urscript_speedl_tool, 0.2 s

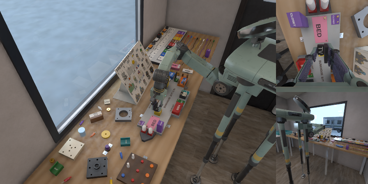R 114 905 823, -1 100 -1, -84 -1 54, 28. Base. Camera 1814, 0 69 73, 100 0 0

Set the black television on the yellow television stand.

speedl(in_tool([-0.105, 0.010, 0.074, -0.02, -0.03, -0.31]), a=5)
rq_move(216)
set_base([0.000, 0.000, 0.00])
